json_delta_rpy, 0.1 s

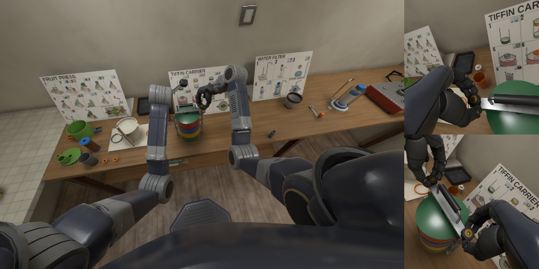R 585 -120 242, -12 19 -97, 87 50 -1, 19, tips 14 30 124, 24 65 125, 6 63 125, -10 40 64, -21 39 58. L 589 42 244, 10 -20 -98, -89 -45 0, 21, tips 16 -29 124, 23 -66 125, 6 -66 124, -10 -40 64, -21 -39 58. Base. Camera 103 -17 745, 52 -11 -84, -21 -98 0

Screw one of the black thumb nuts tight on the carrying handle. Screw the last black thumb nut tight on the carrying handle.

{"right": {"position": {"x": -0.4, "y": -0.1, "z": -0.3}, "rotation": {"roll": -0.2, "pitch": -0.4, "yaw": -10.7}, "grip": 0.05, "index": {"index_x": 0.2, "index_y": -1.2, "index_z": -0.3}, "ring": {"ring_x": 0.3, "ring_y": -0.1, "ring_z": -2.2}, "little": {"little_x": -0.2, "little_y": 1.1, "little_z": -1.1}}, "left": {"position": {"x": -0.3, "y": -0.2, "z": -0.6}, "rotation": {"roll": 0.1, "pitch": 0.2, "yaw": -10.7}, "grip": 0.06, "thumb": {"thumb_x": -0.3, "thumb_y": -1.2, "thumb_z": -0.1}, "index": {"index_x": -0.5, "index_y": 2.4, "index_z": -0.5}, "middle": {"middle_x": 0.2, "middle_y": 2.9, "middle_z": -1.1}, "ring": {"ring_x": 0.0, "ring_y": -0.5, "ring_z": -1.7}}}
